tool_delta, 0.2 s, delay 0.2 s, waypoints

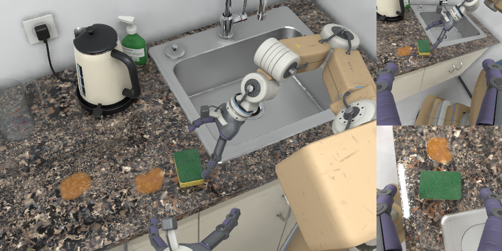R 14 934 672, -57 81 -13, -21 0 98, 126, tips 0 -73 146, 0 72 147. L -2 734 377, 16 48 86, 96 -27 -3, 126, tips 0 75 146, 0 -74 147. Camera 1941, -1 78 62, 100 1 0

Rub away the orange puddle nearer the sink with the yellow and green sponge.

R498500507500500500488t500510500i500495500 L499499500
